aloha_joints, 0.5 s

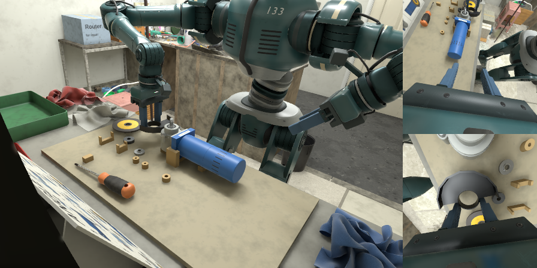R joints 86 49 -103 123 -101 79 -15, 361 -173 58, 0 -1 -100, 100 1 0, 44. L joints 84 93 -85 123 -49 68 -68, 324 259 198, 0 -71 -71, -100 0 0, 52. Torso joints 423. Base. Camera 875 406 438, -71 -52 -47, -62 78 7
[1.468, 1.624, -1.486, 2.149, -0.857, 1.192, -1.190, 0.47, 1.507, 0.855, -1.792, 2.145, -1.755, 1.374, -0.264, 0.40, 0.423, 0.000, 0.000, 0.000]

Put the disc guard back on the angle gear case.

[1.472, 1.624, -1.482, 2.148, -0.854, 1.197, -1.187, 0.47, 1.699, 0.762, -1.683, 2.129, -1.505, 1.506, -0.217, 0.32, 0.421, 0.000, 0.000, 0.000]
